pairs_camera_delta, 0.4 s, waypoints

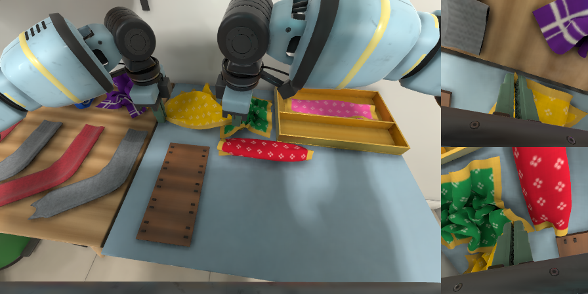R 38 -65 436, 1 47 88, -21 86 -46, 2. L -160 -83 502, 1 57 82, 3 -82 57, 4. Base. Head 0 54. Camera 373, 0 -58 -81

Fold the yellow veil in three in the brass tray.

R: position x=+11 y=+0 z=-7 rotation rx=+6.0 ry=-0.8 rz=-2.4 grip=-2 | L: position x=+7 y=+4 z=-29 rotation rx=+11.9 ry=+2.4 rz=+1.8 grip=-4 | base forward=+0 left=+0 turn_left=+0.0 | head pan=+0.5 tilt=-0.8
